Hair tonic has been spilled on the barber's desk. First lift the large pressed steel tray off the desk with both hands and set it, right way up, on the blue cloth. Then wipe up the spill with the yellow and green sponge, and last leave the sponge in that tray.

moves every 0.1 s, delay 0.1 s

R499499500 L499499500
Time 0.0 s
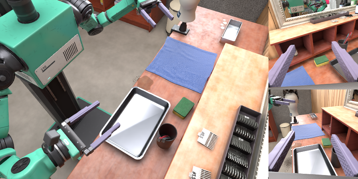C555 R480620316569514571570513430080e384651299 L529619421552514416415501447080e442655467

R499502502499500500500 L501500497501499501500
R498506504498499500494 L505500491502497504493
R497512508497498499500 L510502482504494508500
R496519511495497499490 L516504472507491512494
R495525514493496499500 L516509465508489514500
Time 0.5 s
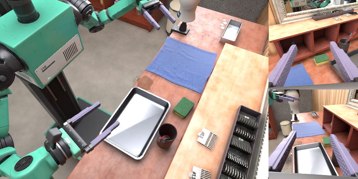C555 R479625319567517572572509431070e382652301 L534620414557525422420494440067e446651472

R495527515492496499495 L514514462508488514494
R494528515492495498500 L509520462507489512500
R493528514492495499495 L503527463506490511495
R493528514492495499500 L496533466506491510500
R492528513492496499495 L491536470505492509496
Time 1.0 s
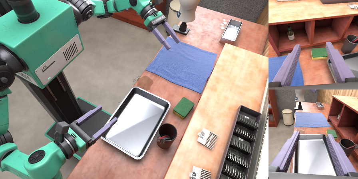C555 R476640327562525575578497437060e378655305 L539633394562548437435486425056e459637480

R492529512492496499500 L487539474505493508500
R492529512492495499495 L484540477504494508496
R491529511492495499500 L481541479504495507500
R491529510492495499496 L480542481503496506497
R491528509492496499500 L479541484503496506500
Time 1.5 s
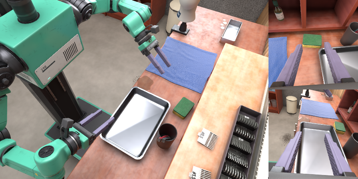C555 R472658333556536575583486445046e373656309 L530657380560561449446484417045e469631479

R491528509493496499500 L479539485503496506500
R492523507494496499500 L482532488502497504500
R494515504495497499500 L487522492501498503500
R496508502 L492512496
R498503501499500500497 L496504499501500501500
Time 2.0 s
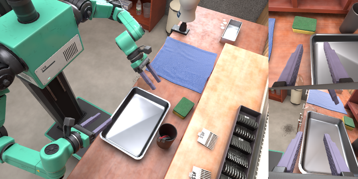C555 R469667335553541574585480451046e369656311 L523669375559566453451483415045e470638474

R499500501500500500497
hold
hold
hold
hold
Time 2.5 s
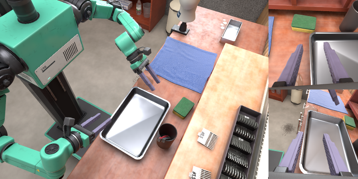C555 R469667336553541574585480451043e369656311 L523670375559566453451484415045e470638473

hold
R499499500 L499499501
R499498500
hold
L499499501
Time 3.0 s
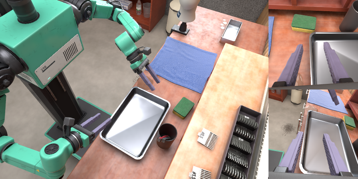C555 R469667335553541574585480451043e369656311 L523670376559566453451483415045e470638473

hold
hold
R499503501e502505503 L499502500
R499510501e502512503 L499509500e500510500
R499517500e501518501 L499517501e500517500
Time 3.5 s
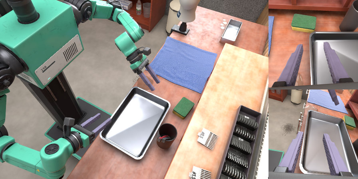C555 R469669336553541574585480451043e370658312 L523671376559566453451484415045e470640473

R499521500e500521499 L499522501e499521501
R499521500e500521499 L500521500e500522500
R499516501e501519499 L499516500e501519500
R499507501 L499507500
hold
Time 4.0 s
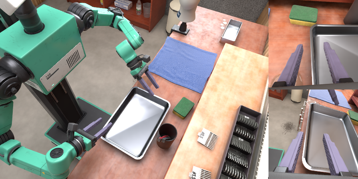C555 R469678336553541574585480451043e369667311 L523681376559566453451483415045e470649473

R499500500
L499500501
hold
hold
Re495490487
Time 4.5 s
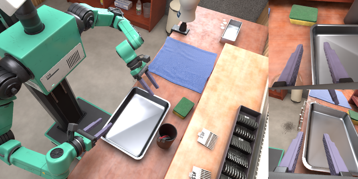C555 R469678336553541574585480451043e369667312 L523681376559566453451483415045e470649474

Re490477474
R499499500e490470469
Re492467471
Re495467474
R499499501e498468477
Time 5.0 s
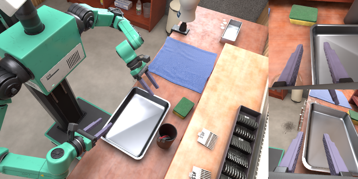C555 R469678336553541574585480451043e365652297 L523681376559566453451484415045e470649474

Re500469480
Re502471483
Re504473485
Re505477488
Re505480491
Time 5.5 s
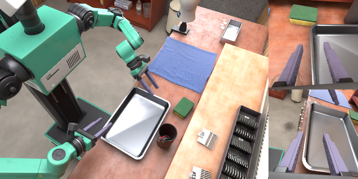C555 R469678336553541574585480451043e367637288 L523681376559566453451484415045e470649474

Re505483493
Re504485494
Re505488495
hold
R499500500e503492497
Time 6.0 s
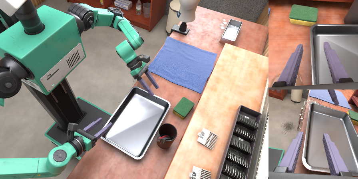C555 R469678336553541574585480451043e368630285 L523681376559566453451484415045e470649474

Re503492497
hold
hold
hold
R499505501 L503504497
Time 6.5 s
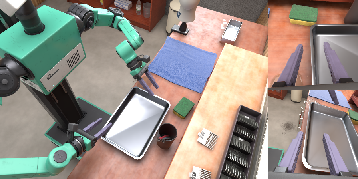C555 R469678335553541574585480451043e369628285 L523681376559566453451484415045e470649474

R498512502 L508510493499500499497
R498519502 L514517489
R498522501500500500496 L517521487
R499521501 L517520487499500499500
R499518501499500500495 L514516488499500499496
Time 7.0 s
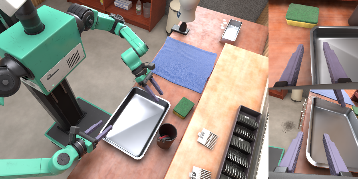C555 R468687336553541574585480451041e371632285 L531690370559565453451483415042e471657467

R499513501 L509511491500500499500
R499509501 L506507495
L503504498
R499501500
hold
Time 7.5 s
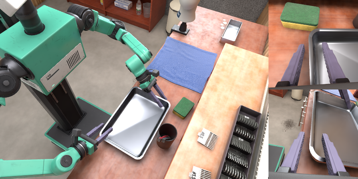C555 R468692336553541574585480451038e372634285 L534694367560565453450484415038e472660463

R499499500500500500462 L499499501500500500462
hold
hold
hold
hold
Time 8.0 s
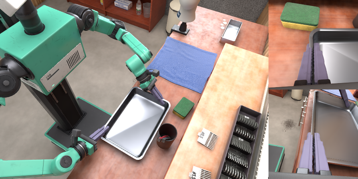C555 R468692336553541574585480451003e372634285 L534694367559565452450483415003e472659463

hold
R499496502 L499495501
R499491503 L499491502501499499500
R500483506 L499483505
R501477511 L501477510
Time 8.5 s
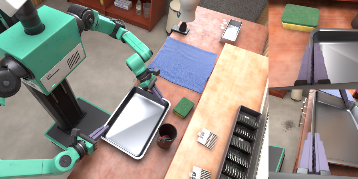C555 R468687337553541574585480451003e371632285 L534689368559565452450482415003e472658464

R504476519 L504476519
R508478528 L507478528
R511485535 L511485536
R513491540 L513492541
R515496542 L515496543
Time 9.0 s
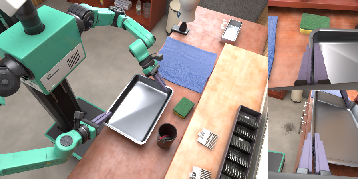C555 R473680352553542574585480451003e375635284 L538682383559565451450481415003e471643477

R517496542 L516497543e481482518
R518497541501498499500 L517498543502498498500
R520497541 L518499544501497498500
R521498541502498498500e546510504 L519499544501497498500
R522497541502497498500 L520499544
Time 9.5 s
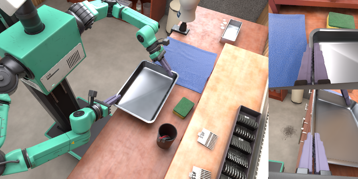C555 R483680373552543574585481452003e397641284 L548681406559565453451482415003e460639484

R522496540 L521499543501497498500
R523496540502498498500 L521499542
R523496540502497498500 L522500542501498498500
R523495539 L522499541500498498500
R524495538502498498500 L523499540500498498500
